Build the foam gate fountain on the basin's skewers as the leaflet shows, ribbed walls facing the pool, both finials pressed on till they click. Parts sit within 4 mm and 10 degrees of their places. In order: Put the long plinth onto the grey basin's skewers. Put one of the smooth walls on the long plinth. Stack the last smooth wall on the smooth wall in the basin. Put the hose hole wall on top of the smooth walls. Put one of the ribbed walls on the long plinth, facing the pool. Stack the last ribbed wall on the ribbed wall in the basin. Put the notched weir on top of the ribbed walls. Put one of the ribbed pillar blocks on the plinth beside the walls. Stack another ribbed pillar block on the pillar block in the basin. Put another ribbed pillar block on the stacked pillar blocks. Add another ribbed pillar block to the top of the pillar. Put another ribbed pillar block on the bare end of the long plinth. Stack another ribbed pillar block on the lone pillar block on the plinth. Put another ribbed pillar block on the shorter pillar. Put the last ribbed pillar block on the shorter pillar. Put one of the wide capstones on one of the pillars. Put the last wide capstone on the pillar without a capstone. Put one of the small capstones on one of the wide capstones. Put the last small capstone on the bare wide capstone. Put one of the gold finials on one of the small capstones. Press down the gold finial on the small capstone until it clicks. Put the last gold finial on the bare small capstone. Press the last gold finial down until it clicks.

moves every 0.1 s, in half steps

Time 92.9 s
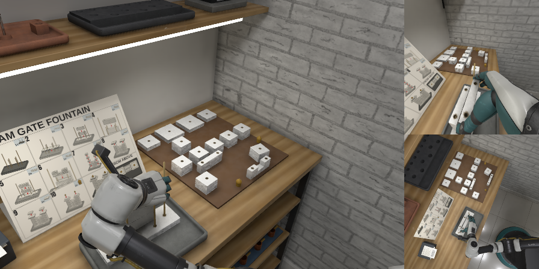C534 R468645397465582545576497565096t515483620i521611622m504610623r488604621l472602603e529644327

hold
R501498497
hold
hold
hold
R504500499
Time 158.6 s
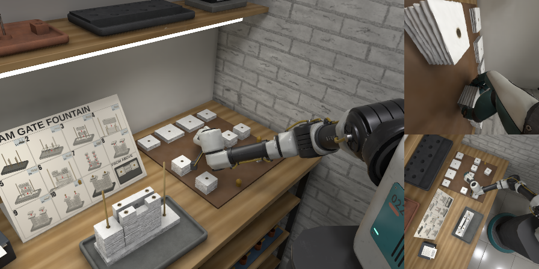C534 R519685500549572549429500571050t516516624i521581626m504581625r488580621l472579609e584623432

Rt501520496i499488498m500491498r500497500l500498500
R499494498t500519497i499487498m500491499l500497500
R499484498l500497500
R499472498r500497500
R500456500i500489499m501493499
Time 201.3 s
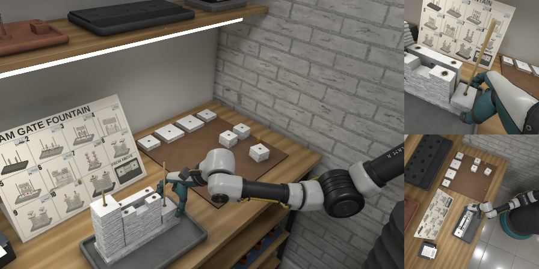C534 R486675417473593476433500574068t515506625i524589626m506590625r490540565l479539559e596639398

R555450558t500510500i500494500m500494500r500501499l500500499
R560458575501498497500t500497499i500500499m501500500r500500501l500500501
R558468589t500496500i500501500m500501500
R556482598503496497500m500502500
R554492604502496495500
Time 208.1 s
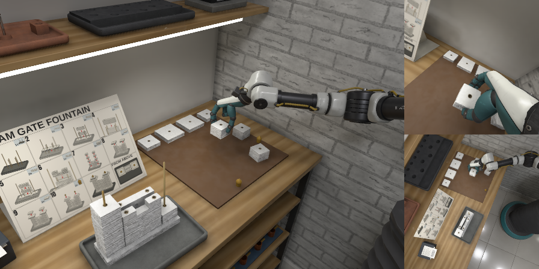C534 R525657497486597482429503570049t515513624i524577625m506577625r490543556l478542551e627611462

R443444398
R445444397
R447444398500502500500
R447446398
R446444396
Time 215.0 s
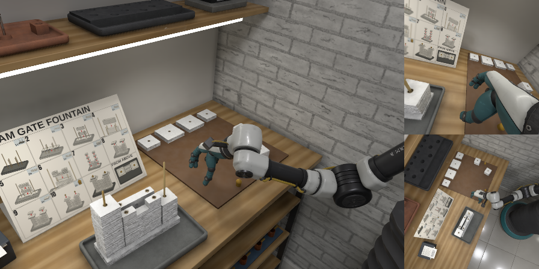C534 R510663440471595492459495591067t515506625i523588626m506588625r490540566l479539560e608644410

R588508577501556513500
R588510577501558513500
R588510577503560514500
R588510575503558514500
R585510574503558514500
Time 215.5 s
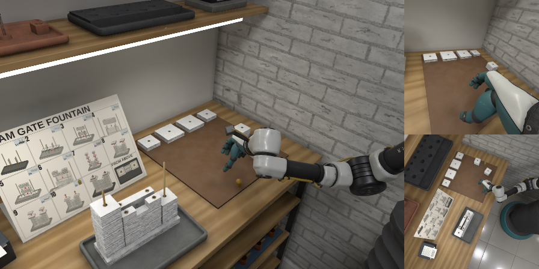C534 R529665460460591509504492600067t515506625i523588626m506588625r490540566l479539560e625646423

R585512574503558512500
R585510574503558514500
R585512574503560514500
R585512574503560514500
R582514573503558514500
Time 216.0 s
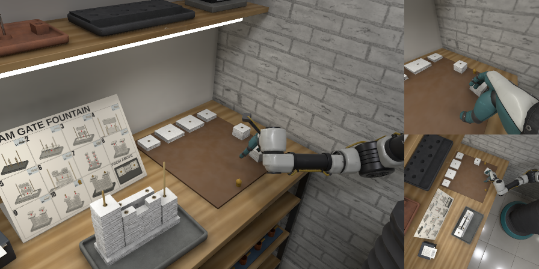C534 R553669483460585535559495581067t515506625i523588626m506588625r490540566l479539560e635641436

R582516571503558514500
R571516560503550512500
R555516547502540510500
R532510528502524506500
R515504511501512502500
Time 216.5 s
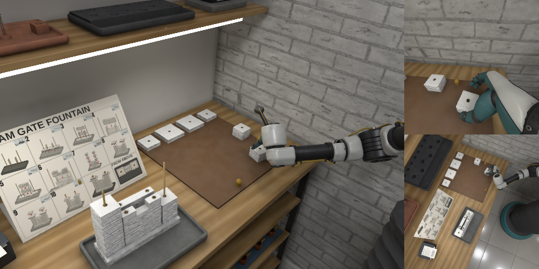C534 R567674496467581549583500556067t515506625i523588626m506588625r490540566l479539560e640634445

hold
hold
hold
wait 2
R497498499
hold
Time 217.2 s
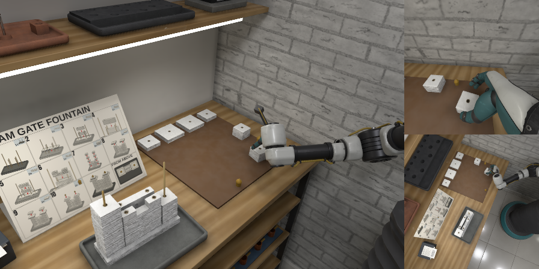C534 R567674496468581549583500555067t515506625i523588626m506588625r490540566l479539560e639634445

hold
hold
R499510498
R500524500
R499532498500498500500
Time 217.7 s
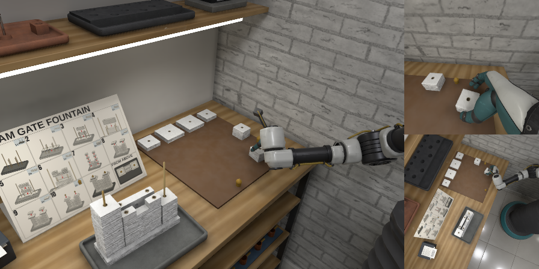C534 R567677497468581549583500555067t515506625i523588626m506588625r490540566l479539560e639636444

R499530498
R499526498
R499518498
R499508498
hold
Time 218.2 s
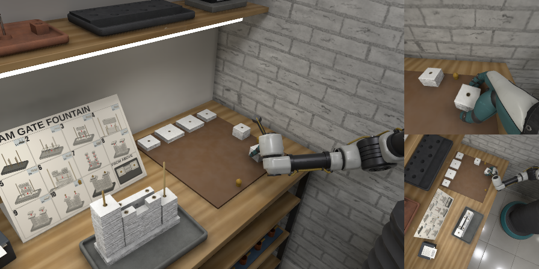C534 R566683497467581549583500556067t515506625i523588626m506588625r490540566l479539560e638638440

hold
Rt500504500i500496500m500494500
Rt500510500i500490500m500488500
Rt500510500i500490500m500488500
Rt500509500i500495500m500495500
Rt500499500i500499500m500499500
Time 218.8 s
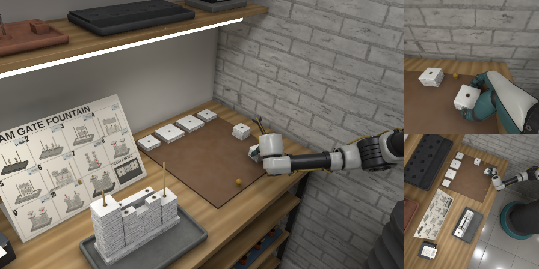C534 R566683497467581549583500556052t515512625i523579626m506579626r490540566l479539560e638638440

Rt500507499i500496499m500496499r500500499l500500499
Rt501515498i500492499m500492498r500500497l501500497
Rt501521496i499491498m500490497
Rt501520497i499491499r500500497l501501497
Rt501521496i499488498m499488497r500500497l501500497
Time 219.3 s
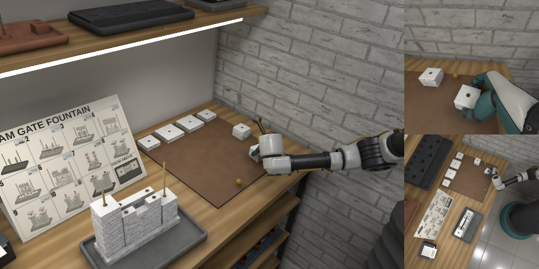C534 R566683497467581549583500556049t515514624i523578625m507577625r490540562l479539556e638638440

R501494497r500500497l500500498
R501486497r500500497l500500498
R499474498
R499458498t501521497i499489499r500501497l500501498
R499446498
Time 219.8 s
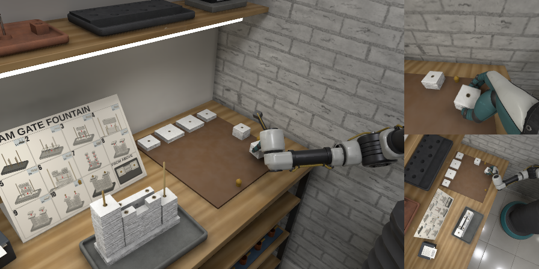C534 R566677497467581549583500556049t515513624i523577625m506577625r490540558l479540553e639636443

R500444500
R500448500r499501499l500501499
R501466497
hold
Rr500501499l500501499
hold
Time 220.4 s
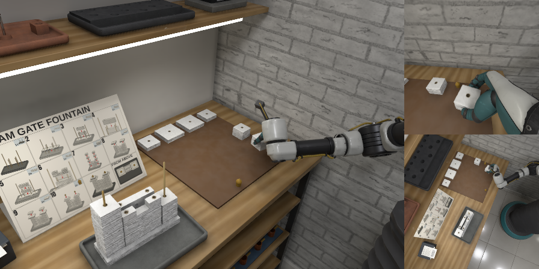C534 R566669497467581549583500556049t515513624i523577626m506577625r490542556l478542551e640631448

R496494495500498500500
R480480478497488499500
R460464458493476498500
R442448439490466495500
R433438427488460496500
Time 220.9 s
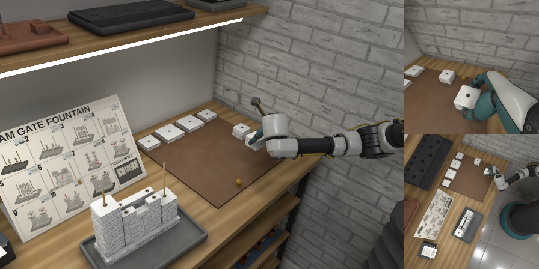C534 R558662487461584537571502570049t515513624i523577626m506577625r490542556l478542551e638632447

R430436424488458496500
R426436422488456496500
R427436423488456496500
R429436423488454496500
R427438423490454497500
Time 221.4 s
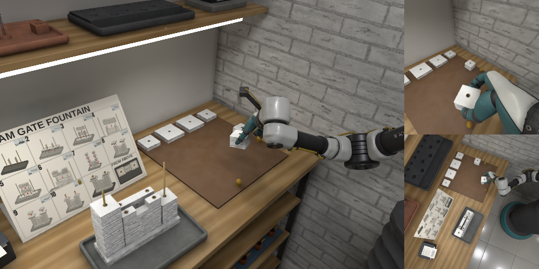C534 R539646466455588511539509592049t515513624i523577626m506577625r490542556l478542551e625636439

R424440422491454499500
R421444424494452502500
R419448424498448505500
R416452428499446509500
R413454427501446513500
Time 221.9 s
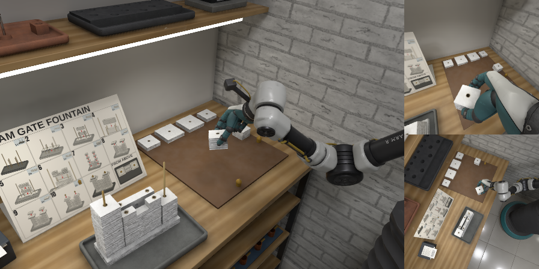C534 R518633446453587486495512599049t515513624i523577626m506577625r490542556l478542551e607638425

R413456427503446514500
R412458425505446513500
R410460424506446515500
R411464425504448516500
R414476428504452516500
